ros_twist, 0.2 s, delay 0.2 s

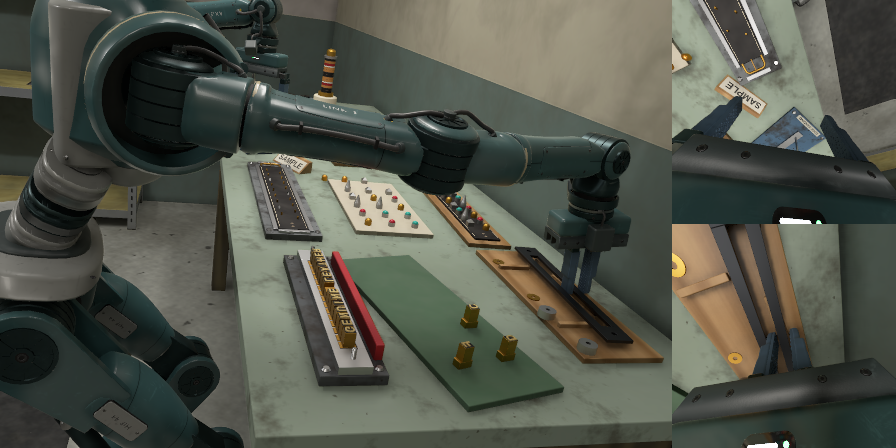R 668 -302 827, 11 -4 -99, 96 -24 12, 18. L 329 399 934, -1 0 -100, -70 71 0, 110. Base. Camera -49 -905 1201, 40 84 -36, 92 -37 14

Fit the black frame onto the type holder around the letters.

right_twist: {linear: {x: -0.040, y: 0.009, z: 0.033}, angular: {x: 0.04, y: 0.21, z: 0.00}}
right_gripper: {position: 0.018}
left_twist: {linear: {x: 0.000, y: 0.000, z: 0.000}, angular: {x: 0.00, y: 0.00, z: 0.00}}
left_gripper: {position: 0.110}
cmd_vel: {linear: {x: 0.000, y: 0.000}, angular: {z: 0.00}}
